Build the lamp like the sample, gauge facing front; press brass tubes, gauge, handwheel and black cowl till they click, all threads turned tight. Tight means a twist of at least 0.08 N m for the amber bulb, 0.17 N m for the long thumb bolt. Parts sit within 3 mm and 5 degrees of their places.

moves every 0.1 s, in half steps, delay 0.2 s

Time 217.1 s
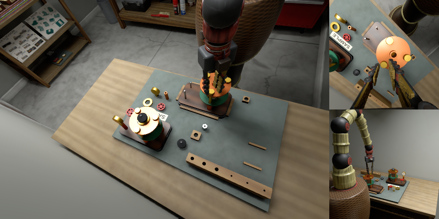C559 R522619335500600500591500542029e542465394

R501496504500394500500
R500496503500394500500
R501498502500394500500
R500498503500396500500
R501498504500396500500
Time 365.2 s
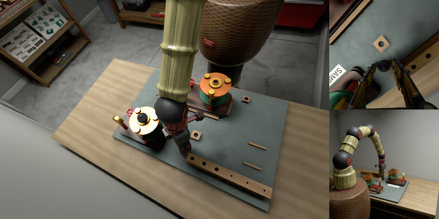C559 R489655298500600500542500409047e519506361

hold
hold
hold
R501480504
R502452506
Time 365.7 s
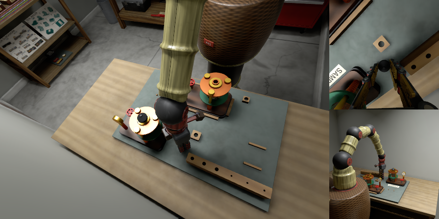C559 R489655298500600500542500409036e519506361

R507422512
R516404523
R526400538
R538404552
R547416563
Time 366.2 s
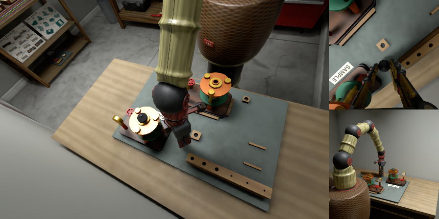C559 R491642300499600499542499409036e522494366

R553428570
R558440576503502497500
R561448580
R562452584
R563454585
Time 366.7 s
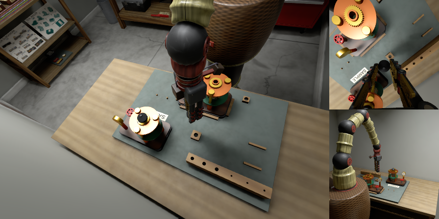C559 R503621316499600499541499409036e532473381

R562458584
R561464580
R552476569
R543494558
R529510541
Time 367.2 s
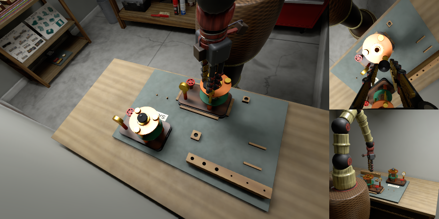C559 R520610337500600499541499409036e542458399

R513518518
R502516506
hold
R501498504
hold
